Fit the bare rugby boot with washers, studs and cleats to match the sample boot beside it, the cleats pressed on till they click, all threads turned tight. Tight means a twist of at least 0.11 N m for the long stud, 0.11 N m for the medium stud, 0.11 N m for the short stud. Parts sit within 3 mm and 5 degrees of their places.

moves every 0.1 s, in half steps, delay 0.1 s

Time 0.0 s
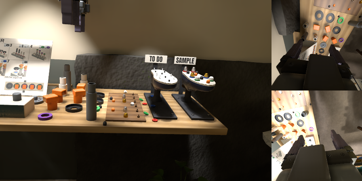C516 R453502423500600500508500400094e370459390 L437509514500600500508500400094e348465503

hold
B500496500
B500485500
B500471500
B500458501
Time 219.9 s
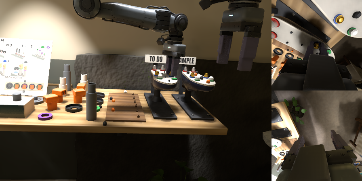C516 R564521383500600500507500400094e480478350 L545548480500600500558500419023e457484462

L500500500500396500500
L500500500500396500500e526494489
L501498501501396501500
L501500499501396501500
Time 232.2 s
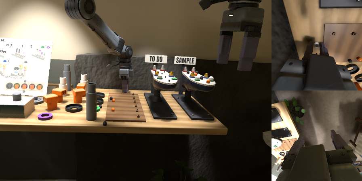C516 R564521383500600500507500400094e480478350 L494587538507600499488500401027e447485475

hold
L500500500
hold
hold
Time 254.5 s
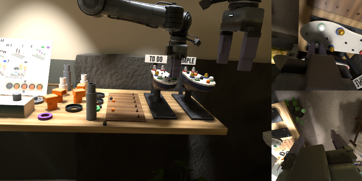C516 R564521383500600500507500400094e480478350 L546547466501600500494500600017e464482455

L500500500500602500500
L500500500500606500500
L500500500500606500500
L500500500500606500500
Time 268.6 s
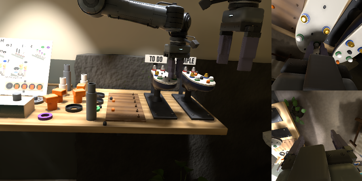C516 R564521383500600500507500400094e480478350 L546548466501600499589499545024e465481453

L499500499500396500500e513494487
L499500501501396501500e503498500
L500500503501398501500e500500506
L501500501500406500500e497502506
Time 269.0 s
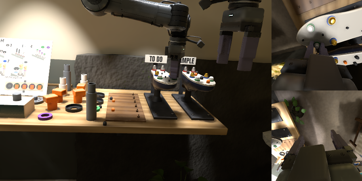C516 R564521383500600500507500400094e480478350 L546548466501600500529499596024e468480450

L500500500500422500500e500500500
L499500501500454500500
hold
hold
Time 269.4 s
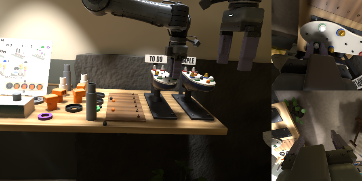C516 R564521383500600500507500400094e480478350 L546548466501600500482500598024e468480450

L499500499500500500486
hold
hold
hold
hold
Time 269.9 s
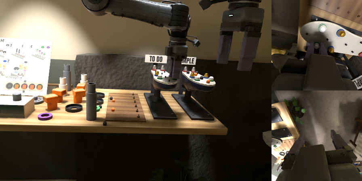C516 R564521383500600500507500400094e480478350 L546548466501600501482500598017e468480449

hold
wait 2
L500500500500534500500
L500500500500568500500
L500500500500588500500
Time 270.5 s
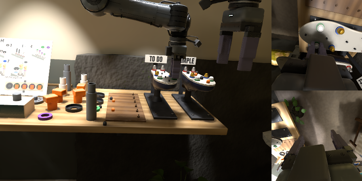C516 R564521383500600500507500400094e480478350 L546548466501600500500500600017e467480450

L501500499500600500500
L501500499500604500500
L501500499500604500500
L501500499500604500500
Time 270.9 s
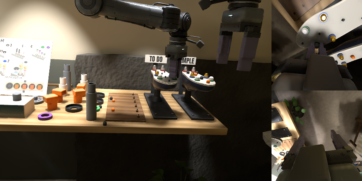C516 R564521383500600500507500400094e480478350 L546548466501600500568500573017e462482455

L501500499500602500500
L501500499500602500500
L501500499500602500500
L501500499500602500500
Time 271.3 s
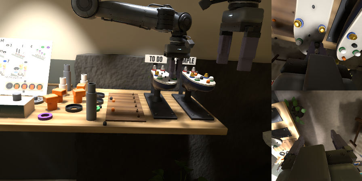C516 R564521383500600500507500400094e480478350 L546548466500600499600500502017e458484458

L500500497500602500500
L500500497500602500500
L499502499500602500500
L499502499500602500500
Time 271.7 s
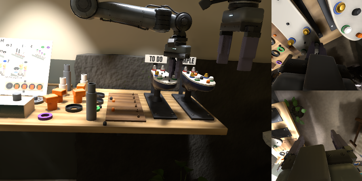C516 R564521383500600500507500400094e480478350 L546548466500600499572500430017e456484460

L499502499500602500500
L499502499500604500500
L499502499500604500500
L499502499500602500500
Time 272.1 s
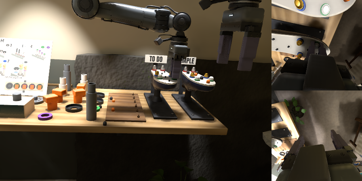C516 R564521383500600500507500400094e480478350 L546548466499600500500500400017e456484462

L499502499500602500500
L499502499500602500500
L500502500500602500500e523494520
L500502500500602500500
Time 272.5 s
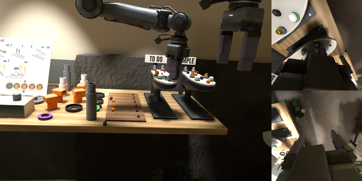C516 R564521383500600500507500400094e480478350 L546548466499600500429500430017e459483464

L500502500500602500500
L500502500500602500500
L500502500500602500500
L500502500500592500500
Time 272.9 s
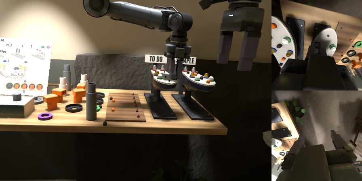C516 R564521383500600500507500400094e480478350 L546548466500600500400500502017e464482469

L500502500500576500500
L500502500500544500500
hold
hold
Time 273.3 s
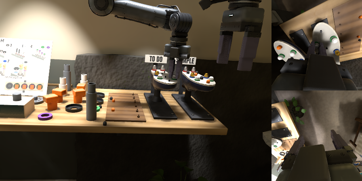C516 R564521383500600500507500400094e480478350 L546548466500600501411500546017e468479475

L500502500500516500500e499500499
L500502500500534500500e497502500
L500502500500540500500e499500501
L500502500500540500500e499500501
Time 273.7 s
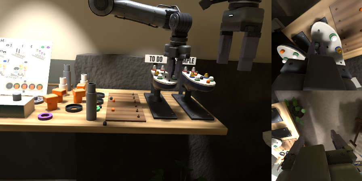C516 R564521383500600500507500400094e480478350 L546548466500600501421500561017e468479475

L500502500500540500500e496502499
L500502500500540500500
L500502500500540500500e500500503
L500502500500540500500e497500500
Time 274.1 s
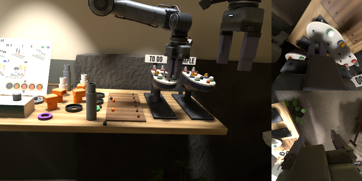C516 R564521383500600500507500400094e480478350 L546548466500600501444500583017e468479475

L500500500500500500500e500500500
hold
L500500500
hold
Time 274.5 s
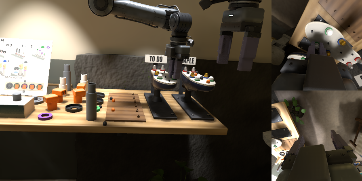C516 R564521383500600500507500400094e480478350 L546548466500600501448500586016e468479475

hold
L500500500500502500500
L500500500500526500500e499502499
L500500500500550500500e496502496
L500500500500560500500e497502497
L500500500500562500500e499500501
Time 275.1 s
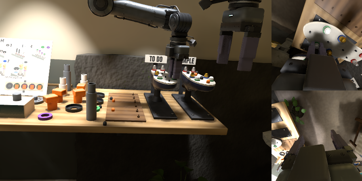C516 R564521383500600500507500400094e480478350 L546548466500600500465500594017e468479474

L500500500500564500500e500500500
L500500500500560500510e501498504
L500500500500536500506
L500500500500512500500
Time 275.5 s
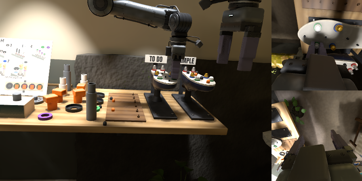C516 R564521383500600500507500400094e480478350 L546548466500600500510500599017e468479474

hold
hold
hold
L500498500
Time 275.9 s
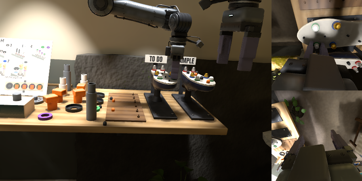C516 R564521383500600500507500400094e480478350 L546548466500600500515500599023e468479475

L500486500e497506477
L494472497500498500500e489512452
L472468494500482500500e464522423
L445472495500460500500e435526409
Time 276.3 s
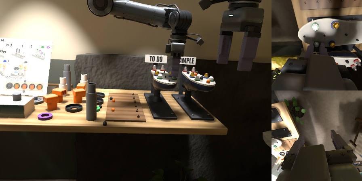C516 R564521383500600500507500400094e480478350 L545545466500600500515500599023e467480470

L424486497500438500500e411526427
L419498498500424500500e404518457
L424510500501416501500e408512484
L434518498500414500500
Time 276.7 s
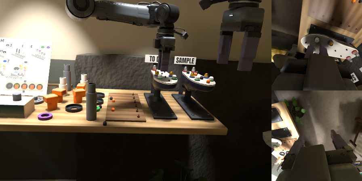C516 R564521383500600500507500400094e480478350 L531541465501600500472500596023e449485454

L439526498500414500500
L441530497500414500500
L445534498500414500500
L448536498500414500500
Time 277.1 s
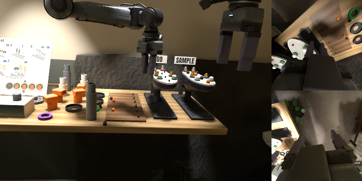C516 R564521383500600500507500400094e480478350 L518545465500600500423500564023e431486456

L451538498500414500500
L452538497500414500500
L452540497500414500500
L451542498500414500500
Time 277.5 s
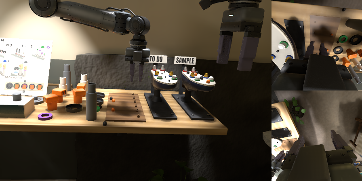C516 R564521383500600500507500400094e480478350 L505555464500600500400500494023e418485461

L449544497500414500500
L449548497500414500500
L448552498500418500500
L449552497501424499500
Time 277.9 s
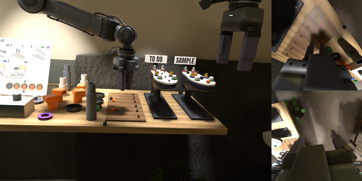C516 R564521383500600500507500400094e480478350 L494565464500600500425500434023e408482462

L460550497501438499500
L470546498500454500500
L486534500500472500500
L494522500
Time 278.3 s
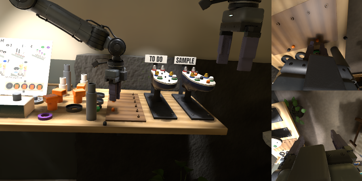C516 R564521383500600500507500400094e480478350 L485576464500600500465500406023e404480455

L500510500500498500500
hold
hold
hold
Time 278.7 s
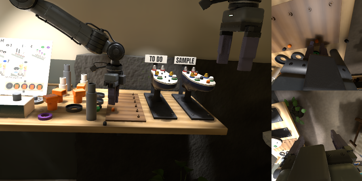C516 R564521383500600500507500400094e480478350 L484579463500600500470500405023e405480454

hold
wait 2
L501510501
L501520501500502500500
L500524500
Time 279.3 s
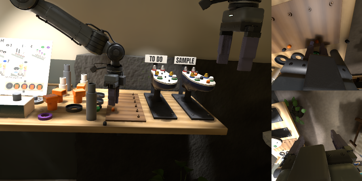C516 R564521383500600500507500400094e480478350 L484581464500600500470500405023e406481454

L500526500
L500522500
L500516500
L500512500
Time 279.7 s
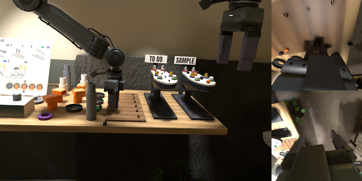C516 R564521383500600500507500400094e480478350 L484586464500600500469500405023e408482455

L500506500
L500502500
L500502500500500500477
hold
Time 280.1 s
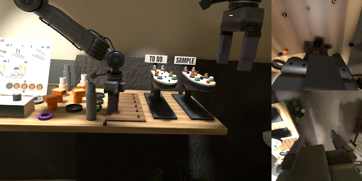C516 R564521383500600500507500400094e480478350 L484587464500600500469500405023e409482455

hold
hold
hold
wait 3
L500486500
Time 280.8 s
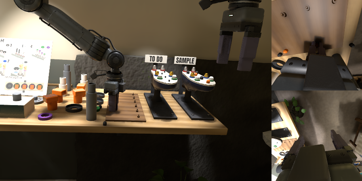C516 R564521383500600500507500400094e480478350 L484587464500600500469500405013e409482455

L504470499
L521452496
L542438495
L561430493
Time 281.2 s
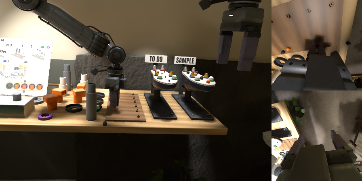C516 R564521383500600500507500400094e480478350 L486581463500600500469500405013e408481455

L569428490
L574430489
L575432490
L576434489
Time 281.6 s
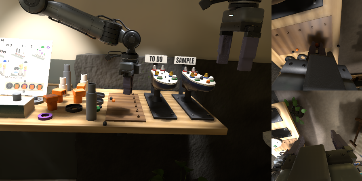C516 R564521383500600500507500400094e480478350 L501565461500600500469500405013e414484458

L576434489
L576434489
L578436490
L579444489
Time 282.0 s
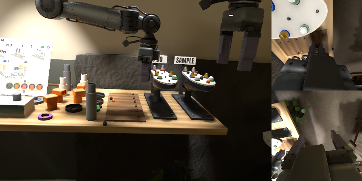C516 R564521383500600500507500400094e480478350 L518550459500600500469500405013e428486461

L578454488
L568474489
L555496490
L533510496
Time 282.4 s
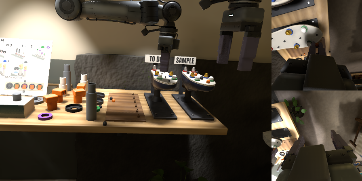C516 R564521383500600500507500400094e480478350 L535540456500600500469500405013e444486461

L513514499
L501510499
hold
L500500500
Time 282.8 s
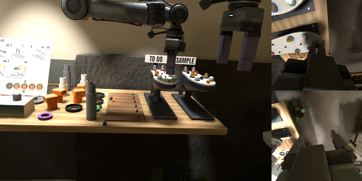C516 R564521383500600500507500400094e480478350 L539542455500600500469500405013e449486460

hold
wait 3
L500502500
L500506500
L500510500
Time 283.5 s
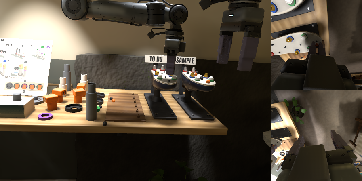C516 R564521383500600500507500400094e480478350 L539543455500600500469500405013e449486460

L500510500
L500508500
L500510500
L500510500
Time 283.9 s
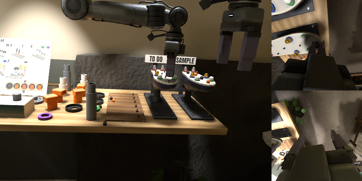C516 R564521383500600500507500400094e480478350 L539545455500600500469500405013e449486460

L500508500
L501508501
L500510500
L500510500
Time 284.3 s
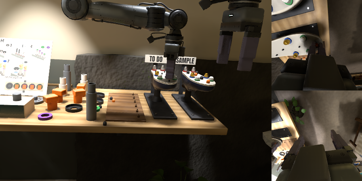C516 R564521383500600500507500400094e480478350 L539547455500600500469500405013e449486459

L500510500
L500508500
hold
hold
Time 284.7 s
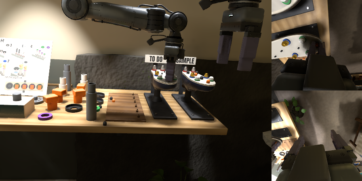C516 R564521383500600500507500400094e480478350 L539549455500600500469500405013e449486459

hold
L500502500
L500506500
L500510500
L500512500
L499516501
L499518501
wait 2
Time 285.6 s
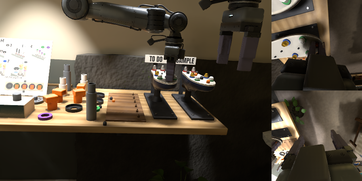C516 R564521383500600500507500400094e480478350 L539549455500600500469500405013e449486459

hold
L499520501
hold
L499522501
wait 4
L499524501
hold
L500524500
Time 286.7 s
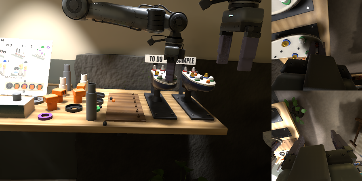C516 R564521383500600500507500400094e480478350 L539549455499600500469500405013e449486459

L500526500
hold
hold
hold
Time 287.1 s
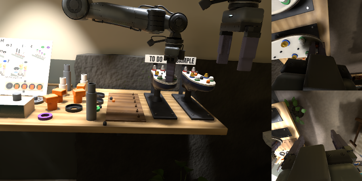C516 R564521383500600500507500400094e480478350 L539550455499600500469500405013e450486459

L499516501
L499510501
L499506501
L499500501
hold
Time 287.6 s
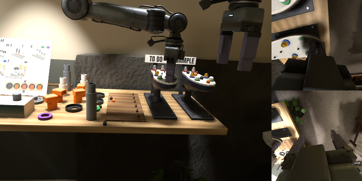C516 R564521383500600500507500400094e480478350 L539550455500600500469500405013e449486459

hold
hold
hold
hold
L499498501
hold
L499496501
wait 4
L499498501
L499498501499500501510
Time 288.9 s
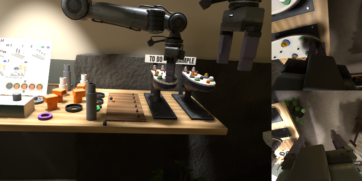C516 R564521383500600500507500400094e480478350 L539549455500600500469500405013e449486459

L499500501499500501507
hold
hold
hold
